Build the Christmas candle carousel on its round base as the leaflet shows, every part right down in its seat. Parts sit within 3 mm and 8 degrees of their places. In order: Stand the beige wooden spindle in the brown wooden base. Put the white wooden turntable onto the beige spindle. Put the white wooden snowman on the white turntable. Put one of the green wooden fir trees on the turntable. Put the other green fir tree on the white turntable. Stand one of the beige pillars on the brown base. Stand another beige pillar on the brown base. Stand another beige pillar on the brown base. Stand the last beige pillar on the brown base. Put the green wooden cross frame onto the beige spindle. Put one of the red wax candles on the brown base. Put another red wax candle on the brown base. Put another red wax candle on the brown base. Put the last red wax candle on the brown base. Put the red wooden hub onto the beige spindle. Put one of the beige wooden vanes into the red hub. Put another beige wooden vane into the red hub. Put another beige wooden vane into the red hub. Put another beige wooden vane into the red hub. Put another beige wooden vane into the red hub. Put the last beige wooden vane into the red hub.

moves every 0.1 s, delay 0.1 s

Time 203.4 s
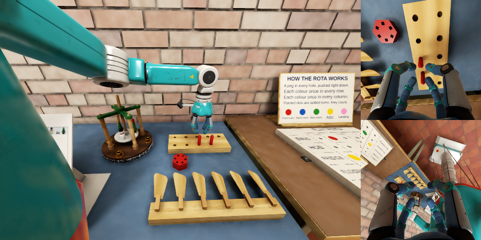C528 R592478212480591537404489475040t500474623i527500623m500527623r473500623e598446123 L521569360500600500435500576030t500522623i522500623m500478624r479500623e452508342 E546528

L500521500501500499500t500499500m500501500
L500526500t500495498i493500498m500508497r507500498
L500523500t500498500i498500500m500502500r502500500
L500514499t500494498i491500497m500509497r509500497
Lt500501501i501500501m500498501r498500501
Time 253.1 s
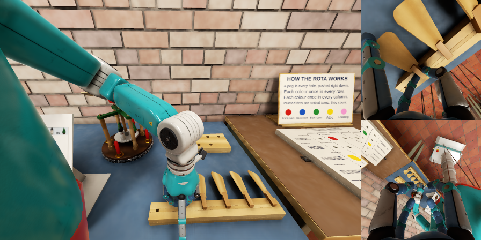C528 R592478212480591537404489475040t500474623i527500623m500527623r473500623e598446123 L501586296500600493600500504009t500512624i596500609m500488624r405500610e443514339 E546528

Lt500496497i498500501m500507495r500500499
Li497500503r502500501
Lt500494498i496500503m500508497r503500502
Lt500495498i495500504
hold
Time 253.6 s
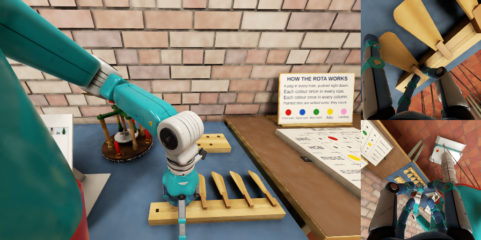C528 R592478212480591537404489475040t500474623i527500623m500527623r473500623e598446123 L501586296500600493600500504008t500511623i593500611m500489623r411500614e443514339 E546528

Li495500504r498500499
L500498500
L500489500
L499479501
L496476505501503500500
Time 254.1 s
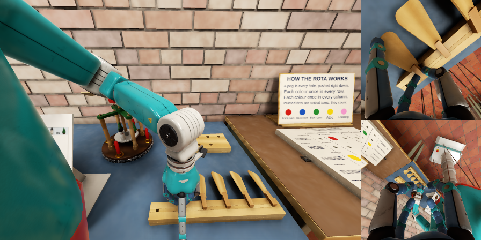C528 R592478212480591537404489475040t500474623i527500623m500527623r473500623e598446123 L501583296500600493600500504008t500511623i587500616m500490624r410500614e443513340 E546528

L491477511501508499500
L484475522501513499500
L479472530501518499500
L477471533501522499500
L476472534501525499500
